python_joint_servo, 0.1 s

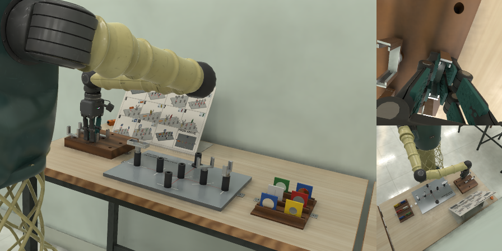R joints 75 11 83 97 74 82 -6, 618 188 54, 0 0 -100, -100 -7 0, 14. Torso joints 822. Base. Camera -590 -910 590, 84 47 -28, 51 -86 9
arm.servo_j([1.307, 0.191, 1.446, 1.697, 1.288, 1.433, -0.102])
arm.gripper.move(0.014)
torso.move(0.822)
base.move(0.000, 0.000, 0.000)

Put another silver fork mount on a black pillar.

arm.servo_j([1.313, 0.193, 1.448, 1.704, 1.294, 1.438, -0.098])
arm.gripper.move(0.000)
